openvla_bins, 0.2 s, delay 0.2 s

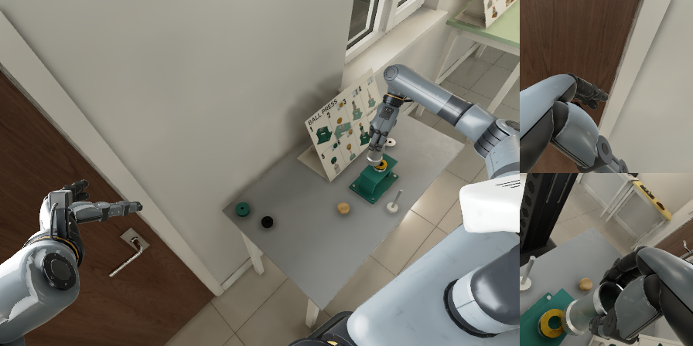R 422 -108 1059, 8 59 81, -59 68 -43, 40, tips 17 20 124, 26 77 124, 6 78 125, -14 43 56. L -264 45 518, 36 -20 91, 93 20 -32, 96, tips 17 13 122, 29 -106 123, 6 -107 125, -18 -107 121. Camera 1102, -10 -57 -82

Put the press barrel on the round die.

140 129 133 125 123 132 68 128 128 128 128 128 128 128 128 128 128 128 128 128 128 128 128 128 128 255 128 128 128 128 128 128 128 128 128 128 128 128
